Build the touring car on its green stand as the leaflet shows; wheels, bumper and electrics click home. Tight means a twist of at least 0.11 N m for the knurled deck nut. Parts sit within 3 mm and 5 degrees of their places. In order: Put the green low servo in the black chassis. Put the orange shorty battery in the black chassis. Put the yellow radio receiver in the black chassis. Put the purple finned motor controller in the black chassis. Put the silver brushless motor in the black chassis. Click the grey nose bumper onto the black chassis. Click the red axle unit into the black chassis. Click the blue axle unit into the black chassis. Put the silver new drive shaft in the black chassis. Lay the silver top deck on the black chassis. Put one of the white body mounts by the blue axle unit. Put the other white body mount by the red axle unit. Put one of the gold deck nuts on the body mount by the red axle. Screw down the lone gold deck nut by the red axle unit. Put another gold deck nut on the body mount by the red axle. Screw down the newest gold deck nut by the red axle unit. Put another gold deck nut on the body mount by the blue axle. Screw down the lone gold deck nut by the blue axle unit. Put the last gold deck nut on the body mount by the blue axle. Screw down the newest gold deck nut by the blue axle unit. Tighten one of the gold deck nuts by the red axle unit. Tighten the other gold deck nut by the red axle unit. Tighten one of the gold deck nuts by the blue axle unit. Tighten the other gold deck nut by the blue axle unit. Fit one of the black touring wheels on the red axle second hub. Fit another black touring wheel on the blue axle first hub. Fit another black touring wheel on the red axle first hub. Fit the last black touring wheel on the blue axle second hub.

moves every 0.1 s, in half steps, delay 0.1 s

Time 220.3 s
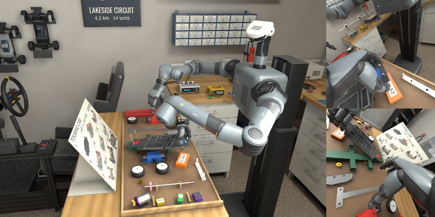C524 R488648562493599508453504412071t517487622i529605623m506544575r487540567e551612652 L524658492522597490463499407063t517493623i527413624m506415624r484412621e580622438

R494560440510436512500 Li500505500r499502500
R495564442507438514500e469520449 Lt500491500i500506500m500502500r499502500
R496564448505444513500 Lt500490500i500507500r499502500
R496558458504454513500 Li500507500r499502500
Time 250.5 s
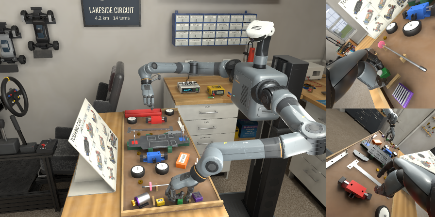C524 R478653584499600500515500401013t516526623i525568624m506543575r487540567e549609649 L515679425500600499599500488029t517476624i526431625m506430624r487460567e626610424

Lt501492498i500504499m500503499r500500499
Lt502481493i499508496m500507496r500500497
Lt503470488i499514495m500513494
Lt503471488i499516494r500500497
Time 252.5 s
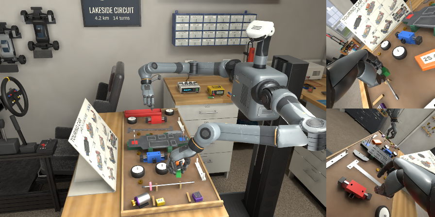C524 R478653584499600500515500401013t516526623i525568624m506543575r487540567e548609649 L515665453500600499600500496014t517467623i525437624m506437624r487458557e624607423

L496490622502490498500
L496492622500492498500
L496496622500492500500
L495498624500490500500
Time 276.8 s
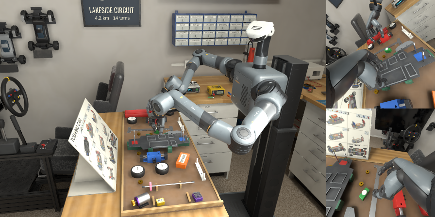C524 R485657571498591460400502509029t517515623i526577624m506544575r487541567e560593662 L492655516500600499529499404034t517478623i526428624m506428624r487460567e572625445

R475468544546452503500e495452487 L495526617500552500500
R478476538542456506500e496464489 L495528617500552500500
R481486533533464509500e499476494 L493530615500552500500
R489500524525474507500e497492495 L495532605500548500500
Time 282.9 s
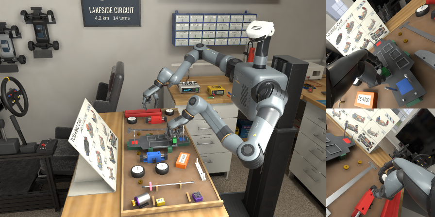C524 R478653584500600500406500467029t517515623i526577624m506544575r487541567e559583660 L513667519499600500599501513014t517467623i525436624m506437624r487458557e586645449

L500510498506498501500
L500514498
L500512500
hold
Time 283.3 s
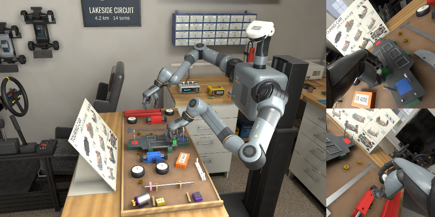C524 R478653584500600500406500467029t517515623i526577624m506544575r487541567e559583660 L513669519498600502599501514014t517467623i525436624m506437624r487458557e587646448

hold
hold
L501506496
L503504495
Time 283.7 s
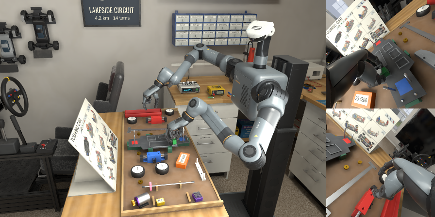C524 R478653584500600500406500467029t517515623i526577624m506544575r487541567e559583660 L513669519498600502599501514014t517467623i525436624m506437624r487458557e587646448

L505502495500498498500
L505502497500494498500
L506504501500492500500
L505504505
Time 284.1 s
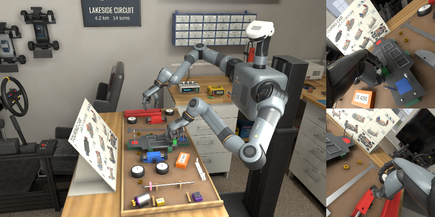C524 R478653584500600500406500467029t517515623i526577624m506544575r487541567e559583660 L513669518499600503599501517014t516467623i525436624m506437624r487458557e588646448

L503504507
L496504507500502500500
L493504505500506500500
L492504500498508498500
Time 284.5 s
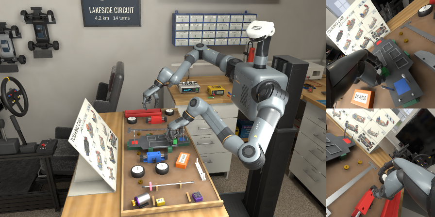C524 R478653583500600500406500467029t517515623i526577624m506544575r487541567e559583660 L513669519498600502599502517014t516467623i525436624m506437624r487458557e587647449

L493506496498508498500
L495506493500508500500
L498504489500508500500
L502504490
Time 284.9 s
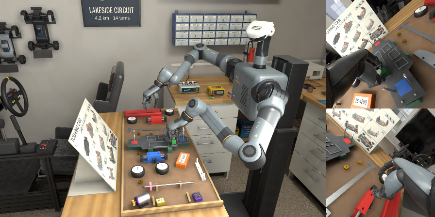C524 R478653584500600500406500467029t517515623i526577624m506544575r487541567e559583660 L512669519499600502599501511014t516467623i525437624m506437624r487458557e587646448

L504504493500500500500
L507504497500496500500
L504502501500494500500
L503502505500494500500
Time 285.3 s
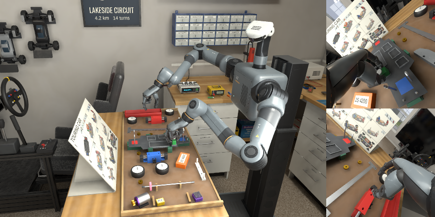C524 R478653584500600500406500467029t517515623i526577624m506544575r487541567e559583660 L512670518499600503599501512014t517467623i525436624m506437624r487458557e589646447

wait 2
L502500502
hold
L502502502t506469486i499517494m500516493r500499500
L502508502t507466483i498519492m500518491
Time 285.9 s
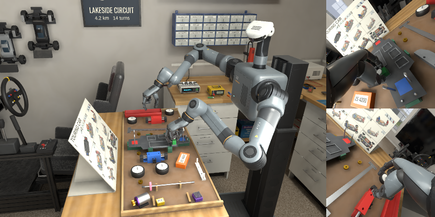C524 R478653584500600500406500467029t517515623i526577624m506544575r487541567e559583660 L512670518498600502599501514014t516467623i525437624m506437624r487458557e588646448

L502514500t507465482
L502522500
L500526500t506465483
L500526500499498496500t505464482i499518493m500518492
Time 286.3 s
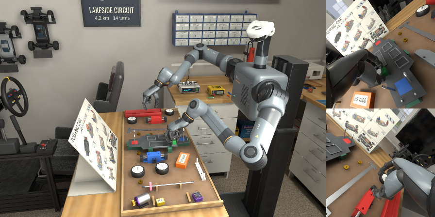C524 R478653584499600500406499467029t517515623i526577624m506544575r487541567e559583660 L512670518497600502599502514013t517467622i525437624m506437623r486457557e588646448

hold
hold
hold
L502514500
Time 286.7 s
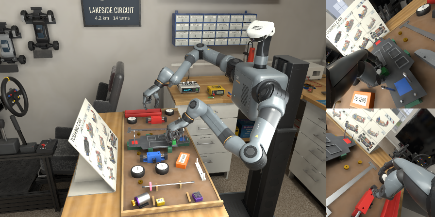C524 R479653584499600500406499467029t517515623i526577624m506544575r487541567e559583660 L512670518497600502599502514013t516466622i525437624m506437623r486457557e588647448

L502506500t504472488i499514495m500514494
L502504500t501490497i500505499m500505498
L502504500t500501500i500499500m500500499
Lt500501500i500499500m500499500
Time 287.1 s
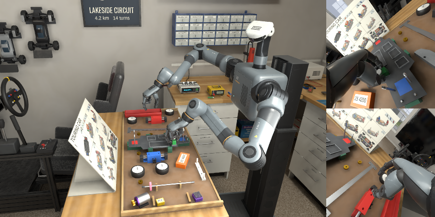C524 R478653584500600500406500467029t517515623i526577624m506544575r487541567e559583660 L512670518499600502599501514015t516467622i525436624m506436624r486457557e588647449

Lt500502500i500499500m500499500
Lt500502500i500498500m500499500
Lm500499500
hold
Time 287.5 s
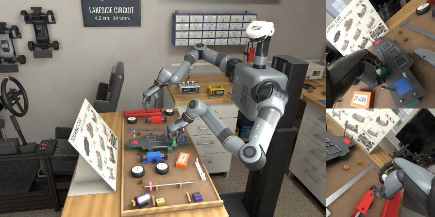C524 R478653584500600500406500467029t517515623i526577624m506544575r487541567e559583660 L513671518499600502599501514020t516470623i525433624m506434624r486457557e588647449

Lm500499500
Li500502500
hold
L500498500
L500486500m500501500
L500470500t500504500i500498500m500499500r500500501
L500454498500502500500t500512501i501490500m500492501r500501505
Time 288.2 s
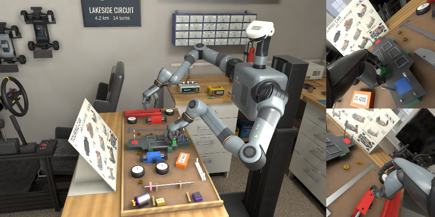C524 R478653584500600500406500467029t517515623i526577624m506544575r487541567e559583660 L513670518499600502599501514021t516470623i525434624m506433624r486457557e588646449

L504446493500504500500t501517501i502483500m500486501e487480491
L510460469500514500500t501518501i502483501m500484501r500501505
L518482440498526500500i501490500r500501505
L526508411498538500500m500494500
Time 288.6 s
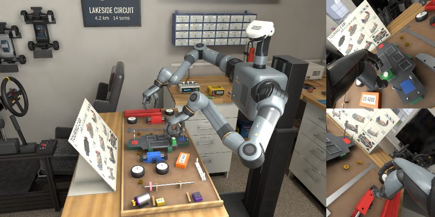C524 R478653584500600500406500467029t517515623i526577624m506544575r487541567e559583660 L513660516499600502600501509049t517485624i527419625m506421625r487458562e587643446

L534526395498544500500r500501504
L533538398498544502500r500501502
L526542420500536502500
L514540450500522500500
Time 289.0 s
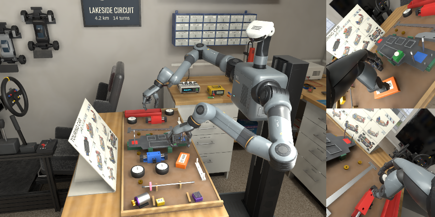C524 R478653583500600500406500467029t517515623i526577624m506544575r487541567e559583660 L520666493499600500597501476060t517492624i527415625m506415625r487460567e616630429

L505532476498510500500
L502518492
L500508498500500500500
hold
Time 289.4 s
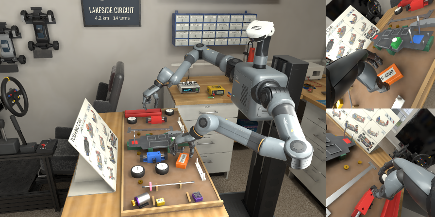C524 R478653584500600500406500467029t517515623i526577624m506544575r487541567e559583660 L522671489499600500595501469061t517492624i527415625m506415625r487460567e619629428

hold
L502516502
L502532502
L502534502
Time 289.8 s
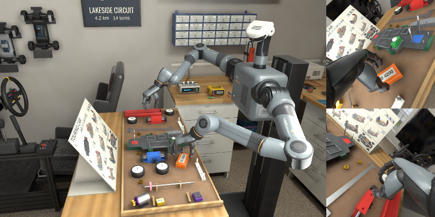C524 R478653584500600500406500467029t517515623i526577624m506544575r487541567e559583660 L522673489499600500595501469061t517492624i527415625m506415625r487460567e619629429

L502526500
L502516500
hold
hold
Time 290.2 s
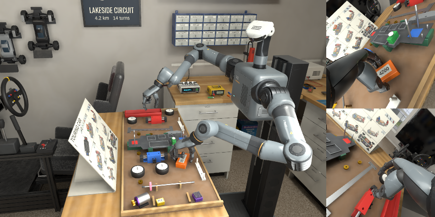C524 R478653584500600500406500467029t517515623i526577624m506544575r487541567e559583660 L522679489499600500595501469061t517492624i527415625m506415625r487460567e620632430

Lt500497500i500503500m500503500
Lt500492500i499509500m500509500
Lt500488500i499512500m500512500
Lt500489500i499507500m500507500
Lt500492499i500503500m500503499r500500499
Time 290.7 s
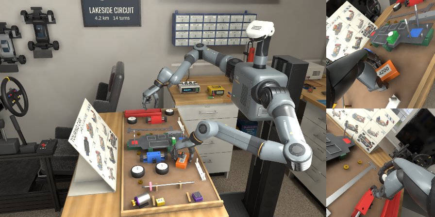C524 R478653584500600500406500467029t517515623i526577624m506544575r487541567e559583660 L522679489499600500595501469044t517485624i526424625m506424625r487460567e620632430

Lt502480496i499508499m500508497r500500497
Lt503468491i499515497m500515495
Lt503467490i499517496m500516494r500500497
Lt503465489i498521495m500520494r500500497
Lr500500497
Lr500500497
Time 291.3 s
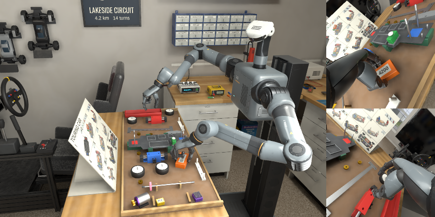C524 R478653584500600500406500467029t517515623i526577624m506544575r487541567e559583660 L522679489499600500595501469041t516481623i526424625m506424624r487460563e620632430

Lm500519494r500500497
Lt504468491i499518496m500517495
L500498500t503472493i499516497m500515496r500499497
L500488500t503474493i499515497m500514496
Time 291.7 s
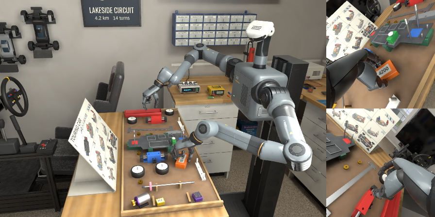C524 R478653584500600500406500467029t517515623i526577624m506544575r487541567e559583660 L522679489499600500595501469041t516482624i526425625m506424625r487460559e620632430

L498476502500502500500t503476494i499514497
L487458512500516500500t503477495i499513498m500513497r500499499
L472444525500530500500r500498499
L455438540500546500500t503474494i499514497m500513496
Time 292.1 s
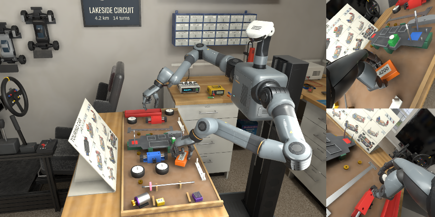C524 R478653583500600500406500467029t517515623i526577624m506544575r487541567e559583660 L521674490499600500593501464041t516482624i526425625m506425625r487459557e618630429

L447442551500558500500t503474494
L442448554500562500500t503475494i499513497
L442454554500564500500t503473493i499514497
L442462554500564500500
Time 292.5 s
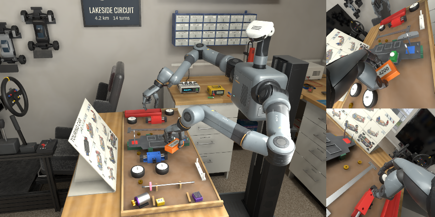C524 R478653584500600500406500467029t517515623i526577624m506544575r487541567e559583660 L510662499500600499573500431041t517483624i526425625m506425625r486457556e600626430

L442472554502562500500t503471492i499515497m500514496
L447488551502558500500t503470492
L454506544500550500500
L469532532500536502500
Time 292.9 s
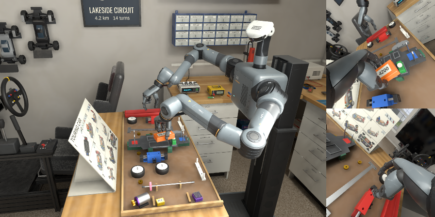C524 R478653584500600500406500467029t517515623i526577624m506544575r487541567e559583660 L498657510500600500534500406041t517482624i526425625m506425625r486457556e578626441

L482548519502522502500t503471493
L493544507500510502500
L498530502t503473493i499514497m500513496
L500514500500500500500
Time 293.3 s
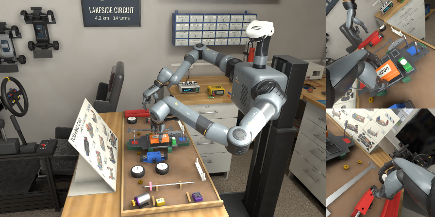C524 R478653584500600500406500467029t517515623i526577624m506544575r487541567e559583660 L493666515500600499516499401041t517483624i526425625m506425625r486457556e571628448

L502504500
hold
hold
hold
L500502498502502502500
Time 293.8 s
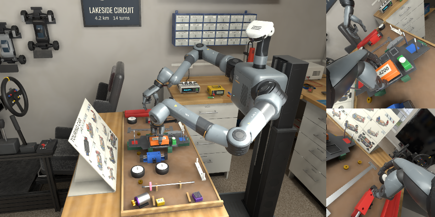C524 R478653584500600500406500467029t517515623i526577624m506544575r487541567e559583660 L493668515500600499516499401041t517483624i526425625m506425625r486457556e571629449

L500506498504504503500
L502508498
L502508500
L500508500
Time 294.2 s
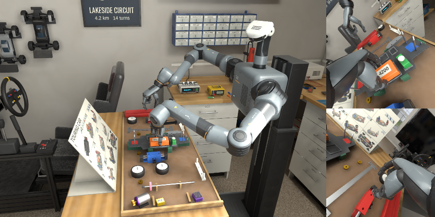C524 R478653584500600500406500467029t517515623i526577624m506544575r487541567e559583660 L493669515499600501514501401041t517483624i526425625m506425625r486457556e572630449

L500510500
hold
hold
Lt502471493i499515497m500514496
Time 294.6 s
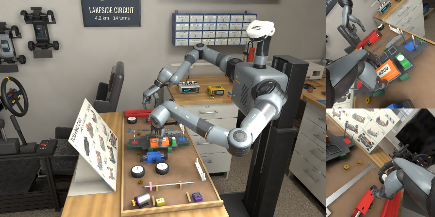C524 R478653584500600500406499467029t517515623i526577624m506544575r487541567e559583660 L493670515499600501514501401041t517483623i526425625m506425625r486457556e572630449

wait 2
L499502496
L501500494
L503500495500496500500
L507500497500494500500t503473493i499515497
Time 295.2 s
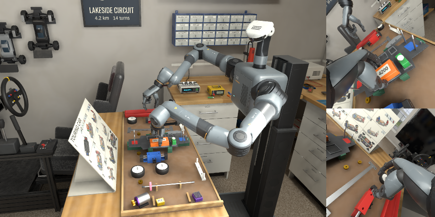C524 R478653584500600500406500467029t517515623i526577624m506544575r487541567e559583660 L493670515499600501514501401041t516482623i526425625m506425625r486457556e572630449

L506502501500494500500
L503502505500496500500
L501502506
L496502507500502500500t505474494i499513497m500513496
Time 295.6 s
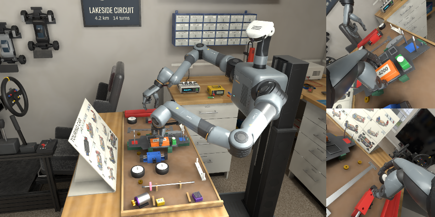C524 R478653583500600500406500467029t517515623i526577624m506544575r487541567e559583660 L494670515499600501518501402041t515483623i526425625m506425625r486457556e573631448

L493502507502506500500
L491502502502508500500
L492502498500508500500t504472493i499513497m500513496
L493502494500508502500t503471492i499514497
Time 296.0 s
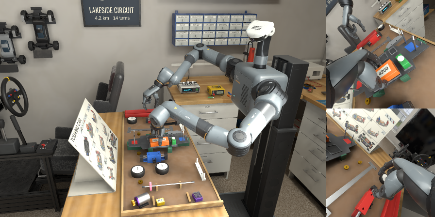C524 R478653583500600500406500467029t517515623i526577624m506544575r487541567e559583659 L493670516499600501513501401041t517483623i526425624m506425625r486457556e571630449

L497502493500506502500t503469492i499515497m500514495
L502500492500504500500t502468491i499516496m500515495
L504500493500500500500
L507502495500496500500
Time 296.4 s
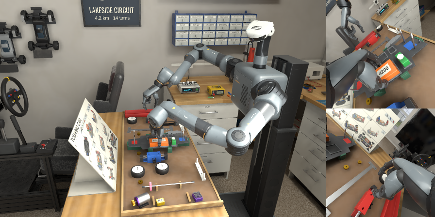C524 R478653584500600500406500467029t517515623i526577624m506544575r487541567e559583660 L492670515499600501510501400041t518482623i526425624m506425625r486457556e571630450

L506502499500494500500t502470492
L504502503500494500500
hold
hold
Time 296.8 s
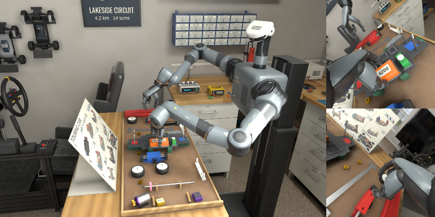C524 R478653584500600500406500467029t517515623i526577624m506544575r487541567e559583660 L493670515498600501514501401041t516482623i526425624m506425625r486457556e572631449

hold
L502508500t504471493i499515497m500514496
L502516500
L502522500
L500528500
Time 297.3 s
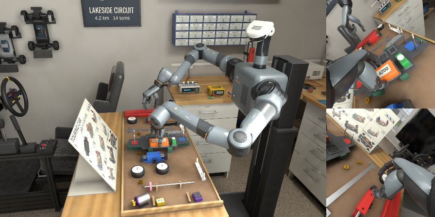C524 R478653584500600500406500467029t517515623i526577624m506544575r487541567e559583660 L493670515498600501514501401041t516482623i526425624m506425625r486457556e572631449

L500528500
Lt503470492m500515495
Lt504467491i499517497m500516495
Lt504466490
L502524498t504462488i498519496m500518494
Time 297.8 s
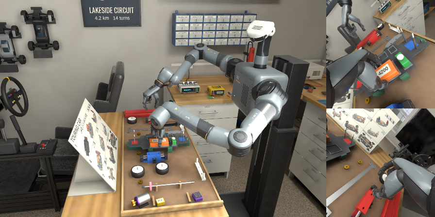C524 R479653584499600500406499467029t517515623i526577624m506544575r487541567e559583659 L493671515497600501514501401041t516483623i526426624m506425624r486457556e572631449

L502514498
L502504500t503471493i499514497m500514496
L502504500t501490499i500505499m500505499
L502504500t500501500i500499500m500499500
Lt500501500i500499500m500499500
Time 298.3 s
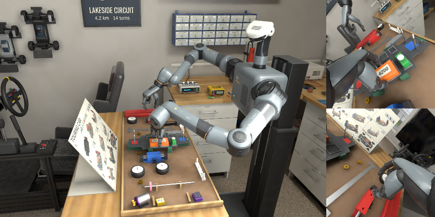C524 R478653584500600500406500467029t517515623i526577624m506544575r487541567e559583660 L493671515498600501514501401041t516483623i526425624m506425624r486457556e572631449

Lt500502500i500498500m500498500
Lt500502500i500498500m500498500
Lt501504500i500495500m500495500r500501502
Lt501503500m500496500r500501505
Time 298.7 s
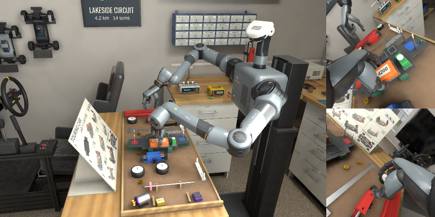C524 R478653584500600500406500467029t517515623i526577624m506544575r487541567e559583660 L493671515499600501513501401047t515486623i526423625m506423625r486457556e572631449

Lt501501500r500501505
Li500499500r500501505
Lr500501505
Lr500501505
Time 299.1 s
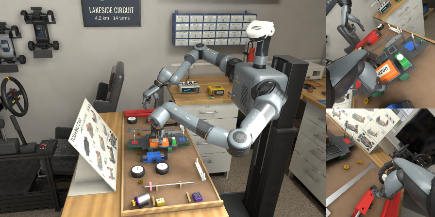C524 R478653584500600500406500467029t517515623i526577624m506544575r487541567e559583660 L493671515499600501513501401053t516488623i527419625m506419625r487458561e572631449

Lr500501504
hold
hold
L500486500
